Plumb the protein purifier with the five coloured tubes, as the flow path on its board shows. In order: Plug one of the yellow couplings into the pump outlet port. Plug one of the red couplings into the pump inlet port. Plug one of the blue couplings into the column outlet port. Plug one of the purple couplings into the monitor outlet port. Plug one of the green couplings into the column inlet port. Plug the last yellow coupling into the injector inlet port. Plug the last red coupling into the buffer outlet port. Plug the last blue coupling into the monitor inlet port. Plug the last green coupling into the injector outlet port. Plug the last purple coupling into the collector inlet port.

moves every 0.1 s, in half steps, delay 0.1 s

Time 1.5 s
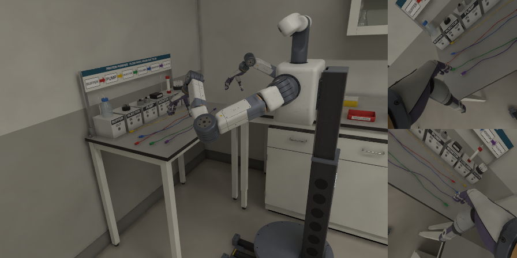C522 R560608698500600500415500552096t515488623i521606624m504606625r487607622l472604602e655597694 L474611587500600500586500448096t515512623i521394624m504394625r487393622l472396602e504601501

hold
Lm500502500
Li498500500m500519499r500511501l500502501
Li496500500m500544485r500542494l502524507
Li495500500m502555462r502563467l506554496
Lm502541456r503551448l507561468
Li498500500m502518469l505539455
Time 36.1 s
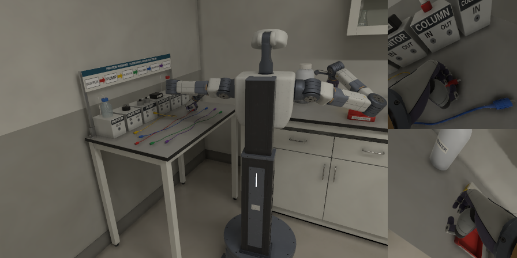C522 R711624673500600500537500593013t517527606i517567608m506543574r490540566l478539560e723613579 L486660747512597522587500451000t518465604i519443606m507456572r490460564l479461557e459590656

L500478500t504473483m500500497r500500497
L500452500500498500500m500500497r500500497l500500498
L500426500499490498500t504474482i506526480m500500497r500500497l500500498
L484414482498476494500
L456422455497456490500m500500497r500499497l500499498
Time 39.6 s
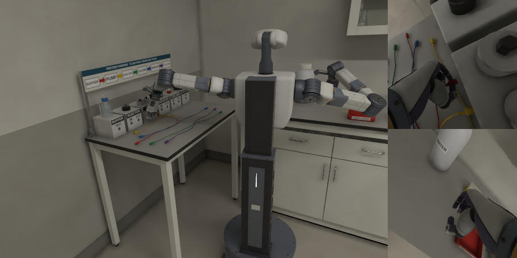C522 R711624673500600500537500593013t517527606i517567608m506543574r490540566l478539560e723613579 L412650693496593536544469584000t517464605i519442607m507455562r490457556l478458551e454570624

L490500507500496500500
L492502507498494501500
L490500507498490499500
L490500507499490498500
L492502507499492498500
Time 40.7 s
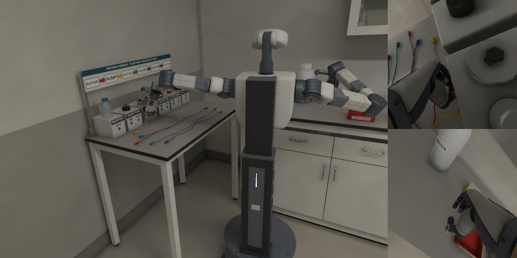C522 R711624672500600500537500593013t517527606i517567608m506543574r490540566l478539560e723613579 L410650695494594535536470588000t515463605i518442607m507455562r490457556l478458551e454572629

L477504513499490498500
L479504514
L481504514
L482506511
L482508509
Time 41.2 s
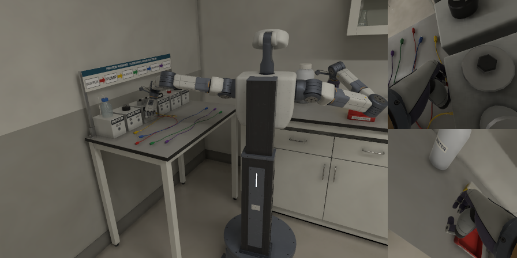C522 R711624672500600500537500593013t517527606i517567608m506543574r490540566l478539560e723613579 L409649696493594533529470591000t514462604i518442607m507455562r490457556l478458551e454574633

hold
hold
hold
hold
L490502501501514502500
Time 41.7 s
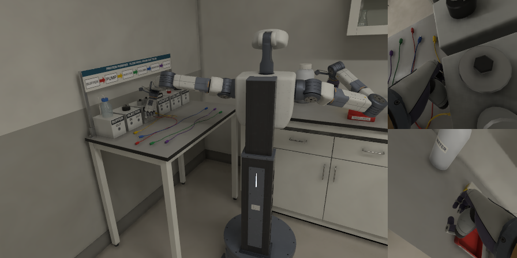C522 R711624672500600500537500593013t517527606i517567608m506543574r490540566l478539560e723613579 L408650696493594534530470591000t514463604i518442607m507455562r490457556l478458551e454574633

L495500497502524506500e499492467
L500500494504524505500
L506500492503516503500t507475482
hold
L505500494500504500500
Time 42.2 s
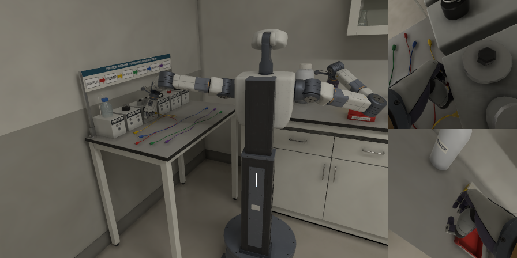C522 R711624673500600500537500593013t517527606i517567608m506543574r490540566l478539560e723613579 L409650696495593536542469585000t516463605i519442607m507455562r490457556l478458551e453573628

hold
hold
L501498498500500500500
hold
hold
hold
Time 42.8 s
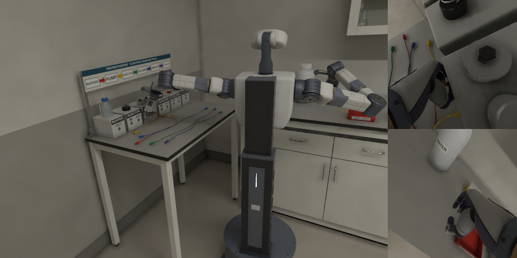C522 R711624673500600500537500593013t517527606i517567608m506543574r490540566l478539560e723613579 L409650696495593537544469584000t516463604i519442607m507455562r490457556l478458551e453572627

L502498499
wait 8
Lt502485491i503517490
L503500497t500499499i500502499
L503500495t500502500i500499500
Lt500504501i499497499
Lt500508501i499493499m500501502r500501502l500501501
Lt501508502i499492500m500502507r500502504l500502503
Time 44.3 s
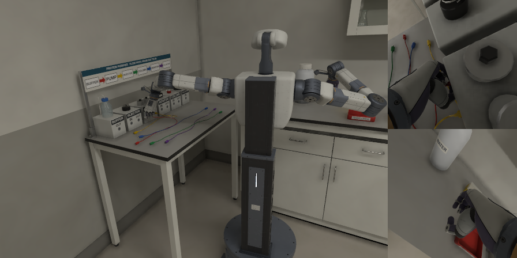C522 R711624673500600500537500593013t517527606i517567608m506543574r490540566l478539560e723613579 L409650695495593537544469584004t516466605i518440608m507455562r490457556l478458551e453572627

Lt501505500i499495500m500502507r500501503l501502506
Lt501501500m500501507r500501506l500500504
Lm500500505l500500502
Li500501500m499499504r500501505l500500502
Lr500500502
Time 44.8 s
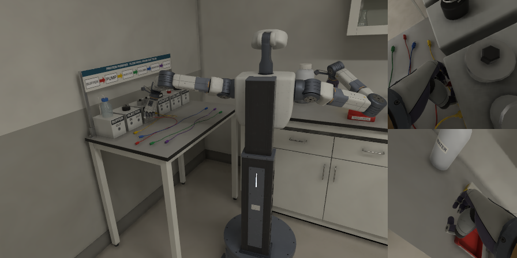C522 R711624673500600500537500593013t517527606i517567608m506543574r490540566l478539560e723613579 L409650695495593537544469584013t517473606i517433607m507457572r490459563l478460556e453572627

Lr500500502
L503496497m500500501l500500501
L511486488
L524470476
L541448461
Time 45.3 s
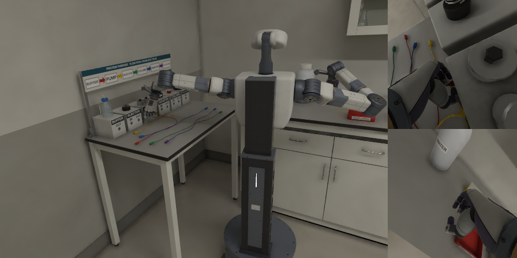C522 R711624673500600500537500593013t517527606i517567608m506543574r490540566l478539560e723613579 L410648694495593537544469584013t517472606i517433607m506456574r490460566l478460558e453571626

L561436453498504501500l501501501
L584432446498514501500e517456416
L604444464497530503500e518462426
L617464502496548507500e513474459
L622488546493562510500e502490508
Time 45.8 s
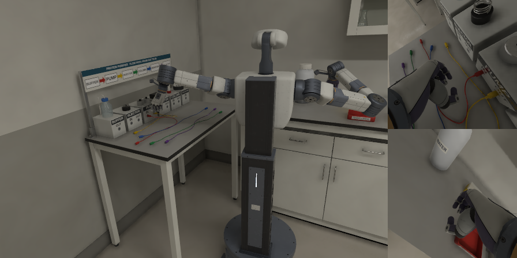C522 R711623673500600500537500593013t517527606i517567608m506543574r490540566l478539560e723613579 L429634684497593536555471579013t517472606i517433607m506456574r490460566l479461559e457562610

L616504577493568510500e494506543
L608510592492568509500e488518566
L603510595494568508500e489526576
L605510597495568510500e488534582
L606510594497566511500
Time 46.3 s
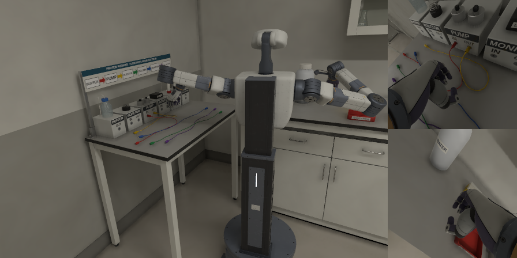C522 R711624673500600500537500593013t517527606i517567608m506543574r490540566l478539560e723613579 L456635703508596529591481538013t517472606i517433607m506456574r490460566l479461559e455563619

L604510595501566512500
L604510595503566512500
L604512595505568511500
L604512595505568511500
L604518593505568511500
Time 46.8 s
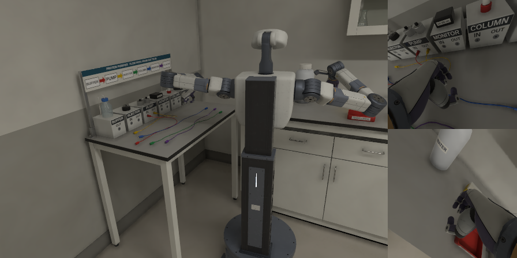C522 R711624673500600500537500593013t517527606i517567608m506543574r490540566l478539560e723613579 L482637725512596523598491484013t517472606i517433607m506456574r490460566l479461559e455574640

L601528591507566510500
L595540585507558508500
L582550574504540505500
L565550558503522503500
L543540540
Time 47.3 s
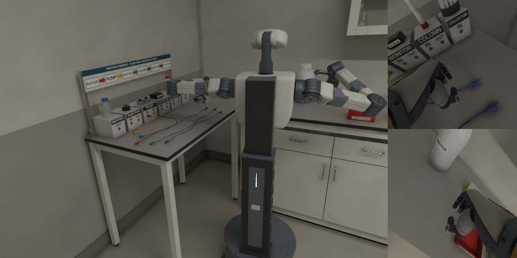C522 R711624673500600500537500593013t517527606i517567608m506543574r490540566l478539560e723613579 L504646745516597520581499442013t517472606i517433607m506456574r490460566l479461559e460590658

L525526522
hold
hold
hold
L500500500
